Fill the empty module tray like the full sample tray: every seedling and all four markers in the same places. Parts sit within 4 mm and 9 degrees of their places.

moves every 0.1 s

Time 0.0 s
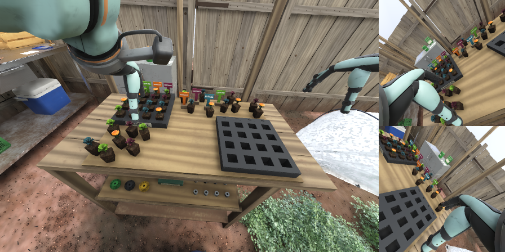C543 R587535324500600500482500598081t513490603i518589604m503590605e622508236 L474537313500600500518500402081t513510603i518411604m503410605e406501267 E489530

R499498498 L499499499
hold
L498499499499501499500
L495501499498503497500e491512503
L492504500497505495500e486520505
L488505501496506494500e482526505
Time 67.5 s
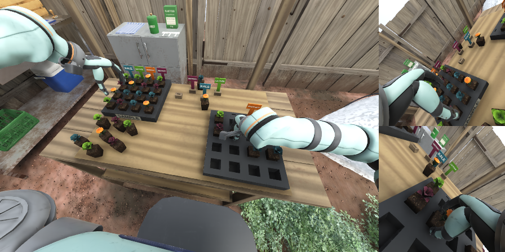C554 R541600317500600500519500598030t513516604i518558606m504559605e610564278 L437564346500600499458500409064t513499605i518423606m503422605e375526273 E510546

R501498499t500499500i500501500 L541502527500497500500
R500496499t500499500i500502500m500502500 L545502529501496500500
R500493499t500498500i500502500m500503500 L546502528501496500500
R501483498t500495500i500507500m500507500 L545502528501496500500
R503473497t500490500i500512500m500512500e503484503 L545503528501496500500
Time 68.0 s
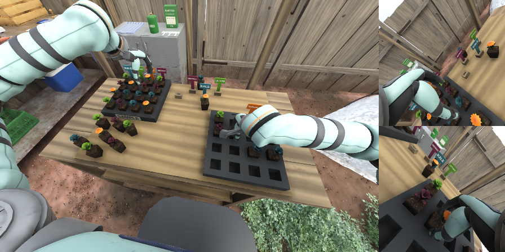C555 R541597317500600500519500598037t513513605i518562606m504563605e609561278 L460567362500600499464499407064t513499605i518423606m503422605e391538300 E510546

R514466497500498500500t500487500i500515500m500515500e513481493 L545504528501495500500
R526464497500497500500t500491500e523479481 L544505528501495500500
R536467496500496500500e529484470 L545504528502495500500
R543473495500495500500 L545505528502495500500
R545477495500494500500 L544507528501496500500
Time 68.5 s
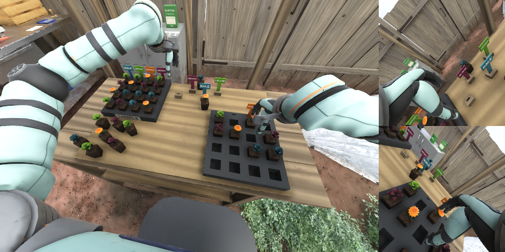C555 R556580315500600500512500599064t513501605i518577606m504578605e622551266 L484570378500600499473499404064t513499605i518423606m503422605e417542316 E510546

R546480495500494500500 L543508528501496500500
R546482495500494500500 L542510528501496499500
R546482495500493499500e517492453 L541512528502496499500
R546483495500493499500e512492456 L539518527502496500500
R547484495500494500500e508489458 L534524524501497500500
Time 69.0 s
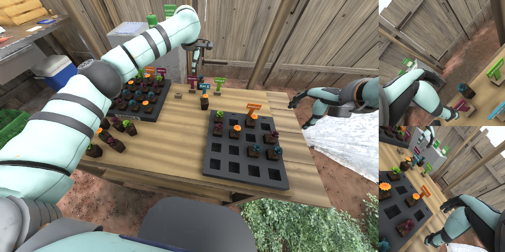C555 R581570313500600500500500600064t513501605i518577606m504578605e633545239 L508577394499600499480499402064t513499605i518423606m503422605e449544321 E510546

R547485496500495500500e504487463 L520527514
R544485495500495499500e502490470 L506526505
R535488495 L497518500
R525491496500498499500 L496507499
R513495498
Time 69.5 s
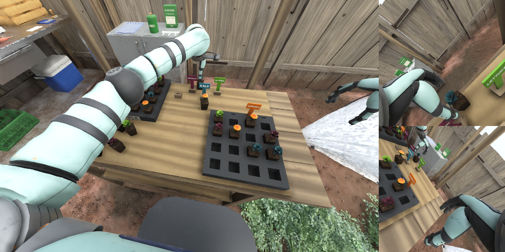C555 R603564311499600500492500600064t513501605i518577606m504578605e634540223 L513588398500600499481499402064t513499605i518423606m503422605e458548320 E510546

L499499499
hold
R499498498
L498498498
hold
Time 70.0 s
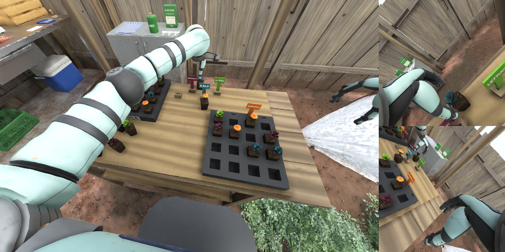C555 R604564311500600500492500600064t513501605i518577606m504578605e634540223 L513588398500600500481499402064t513499605i518423606m503422605e458548320 E510546

hold
hold
R498499499 L498498498
L496498498
R498498498
R498498498
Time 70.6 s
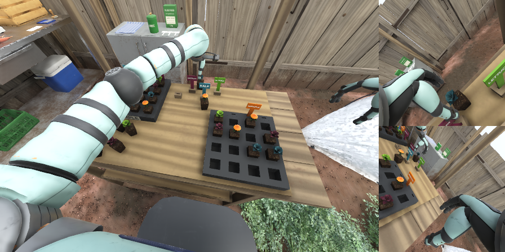C555 R604564311500600500492500600064t513501605i518577606m504578605e634540223 L513588398500600499481499402064t513499605i518423606m503422605e457548320 E510546

hold
hold
L498510498t500497500i500502500m500503500
L498521497501499500500t500492500i500508500m500509500
L498525497t500489500i500511500m500512500
L498524498t500489500i500511500m500512500
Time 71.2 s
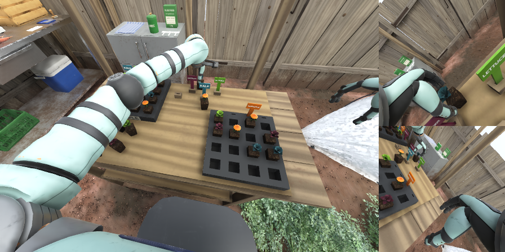C555 R603564311500600500492500600064t513501605i518577606m504578605e634540223 L513595397499600500482500402054t513494605i518428606m503428606e457552320 E510546

L498515498t500490500i500511500m500512500
L499505498t500490500i500505500m500506500
L499499498t500497500i500506500m500505500
L498496498t500500499i500502499m500502499
L498487498t501496499i500505499m500503499
